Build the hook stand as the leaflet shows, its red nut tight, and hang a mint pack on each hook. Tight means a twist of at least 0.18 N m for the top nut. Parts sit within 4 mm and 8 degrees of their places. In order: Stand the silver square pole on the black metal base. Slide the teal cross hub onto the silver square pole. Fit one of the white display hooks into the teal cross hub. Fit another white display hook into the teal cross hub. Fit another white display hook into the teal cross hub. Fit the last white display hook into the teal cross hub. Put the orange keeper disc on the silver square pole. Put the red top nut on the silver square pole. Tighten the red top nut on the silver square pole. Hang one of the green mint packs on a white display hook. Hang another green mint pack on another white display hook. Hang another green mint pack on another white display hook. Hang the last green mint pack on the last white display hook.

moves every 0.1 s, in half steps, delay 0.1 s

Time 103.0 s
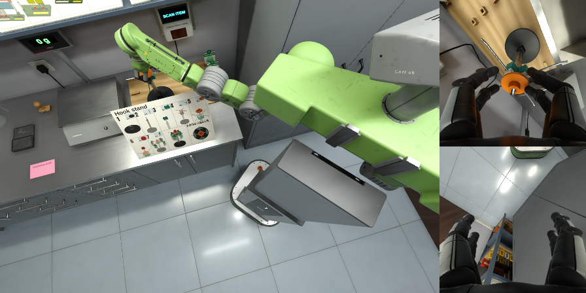C572 R708725382500600500418500558126t518426647i518574647m482574647r482426647e663675321 L415694403487596524467519407047t518531647i518468647m482468647r482533645e491660362

Lr500500501
Lr500488500
Lr500485500
hold
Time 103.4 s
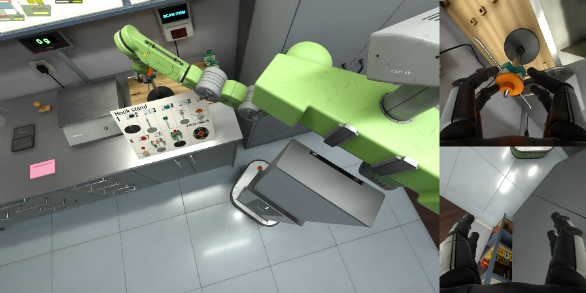C572 R708725382500600500418500557126t518426647i518574647m482574647r482426647e663675321 L414696403488596524467519407047t518531647i518468647m482468647r482539647e490660362

hold
L501478498
L503460499500498500500
L517450506500484496500
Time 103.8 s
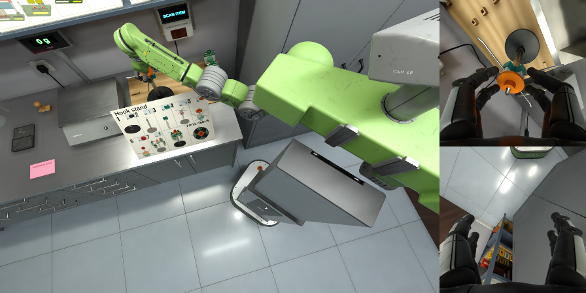C572 R708725382500600500418500558126t518426647i518574647m482574647r482426647e663675321 L415692403487596524468519407047t518531647i518468647m482468647r482532647e490659362

L537450515501468489500
L559458525501456487500
L577474533500450485500
L586492533500446485500
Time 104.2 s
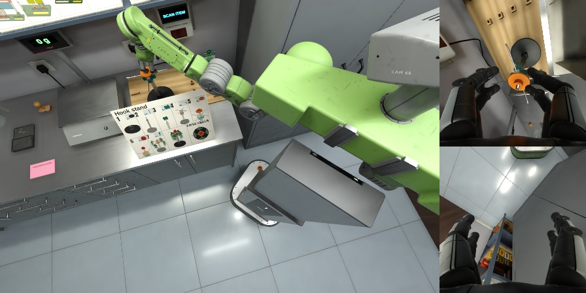C572 R708725382500600500418500558126t518426647i518574647m482574647r482426647e663675321 L424683408488597522494521402047t518531647i518468647m482468647r482532647e495653364

L587506531500444485500e552510511
L586520528499444484500e548524511
L583528525499444484500
L580536521498446486500
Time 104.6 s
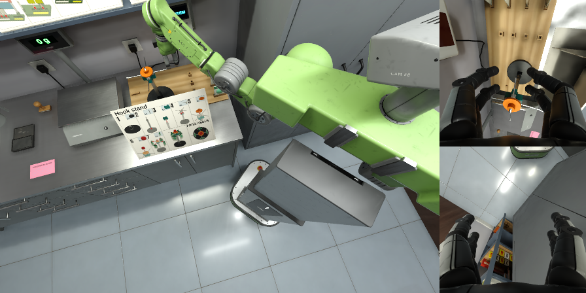C572 R708725382500600500418500558126t518426647i518574647m482574647r482426647e663676321 L443686415490598517537519409047t518531647i518468647m482468647r482532647e507655366

L579542519498444486500
L578548516498444486500
L577552513499444488500
L576556511498444490500
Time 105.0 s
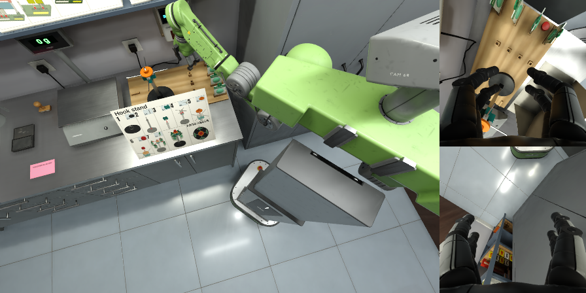C572 R708725382500600500418500557126t518426647i518574647m482574647r482426647e663676321 L458694419493599512569514429047t518531647i518468647m482468647r482532647e519660366

L573558509496444489500
L571560508496444489500
L569560507496444489500
L568562505497444492500
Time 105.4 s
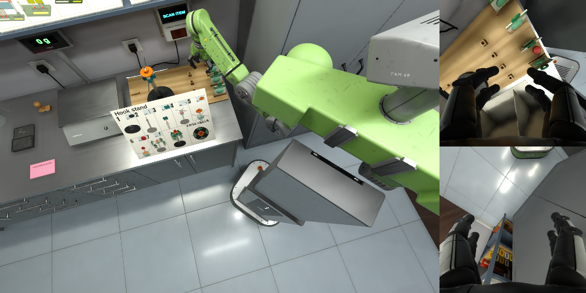C572 R708725382500600500418500557126t518426647i518574647m482574647r482426647e663676321 L474706422495600507593507464047t518531647i518468647m482468647r482532647e528671365

L566564504496444494500
L563562502496446494500
L559558501496450494500
L547546499495460496500
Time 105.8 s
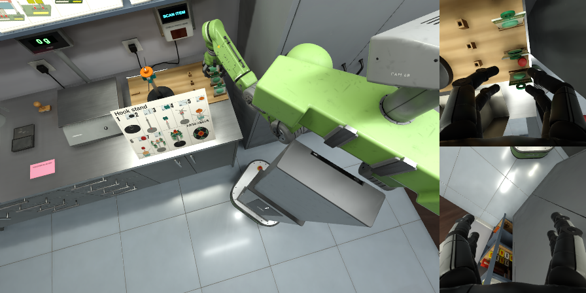C572 R708725382500600500418500557126t518426647i518574647m482574647r482426647e663676321 L491722423498600502599502510047t518531647i518468647m482468647r482532647e535677362

L531532499497472497500
L514516498499484497500
L503506497
hold
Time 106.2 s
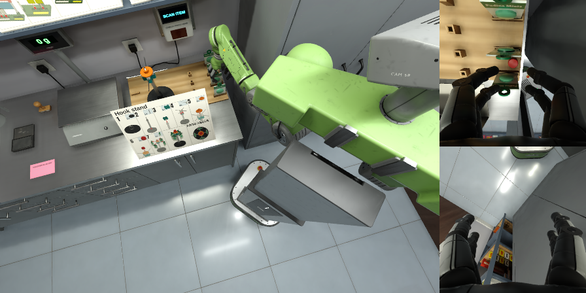C572 R708725382500600500418500557126t518426647i518574647m482574647r482426647e663676321 L496728423500600500596500528047t518531647i518468647m482468647r482532647e538679360

hold
hold
hold
L502512496t500494500i500506500m500506500r500494500
L502528496t500490500i500511500m500511500r500489500
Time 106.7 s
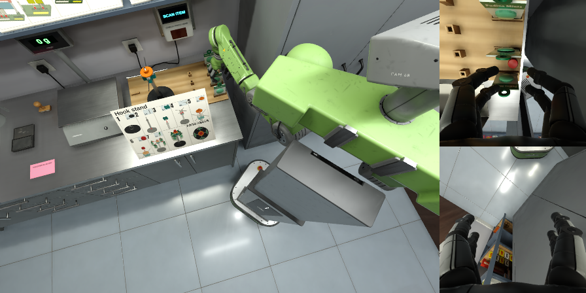C572 R708725382500600500418500558126t518426647i518574647m482574647r482426647e663676321 L496729423500600500596500528047t518531647i518468647m482468647r482532647e538679360

L501538498t500493498i500511497m500511497r500489497
L501538498t500499500i500501500m500502500r500498500
L501538498t500498500i500502500m500502500r500498500
L501538498t500491498i500512497m500512497r500487497
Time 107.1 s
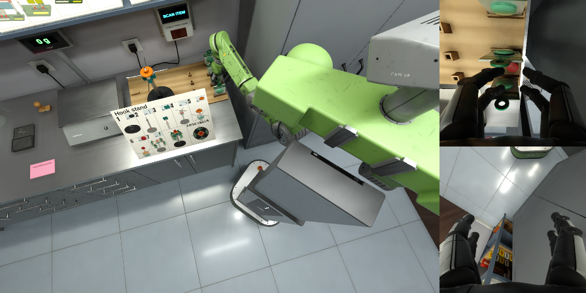C572 R708725382500600500418500557126t518426647i518574647m482574647r482426647e663676321 L497737423500600499596500528031t518524646i518477646m482477646r482523646e539683360

L499536497t500499500i500501500m500501500r500499500
L500536496t500497500i500505499m500505499r500495499
L502536496t500503502i500495502m500495502r500505502
L502534496
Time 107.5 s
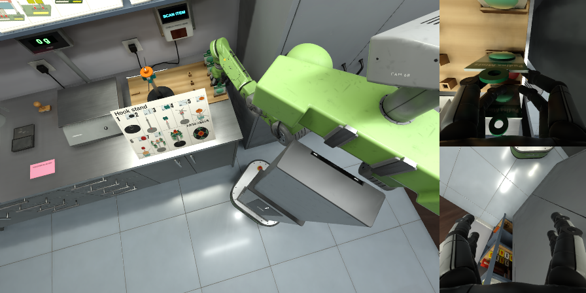C572 R708725382500600500418500557126t518426647i518574647m482574647r482426647e663676321 L497746423500600499596500528021t518520646i518482645m482482645r482518645e539687359

L501526498
L499522497
L499522497r500501500
L501518498
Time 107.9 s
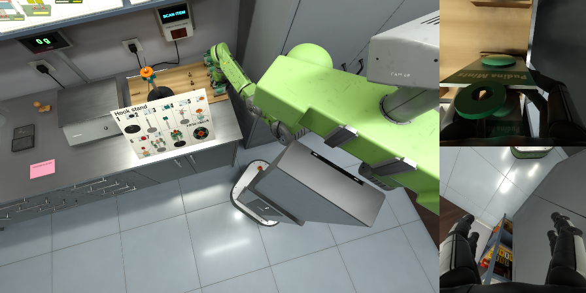C572 R708725382500600500418500557126t518426647i518574647m482574647r482426647e663676321 L497752423500600499596500528025t518521647i518479646m482479646r482520647e539689359

L501510498
hold
hold
hold
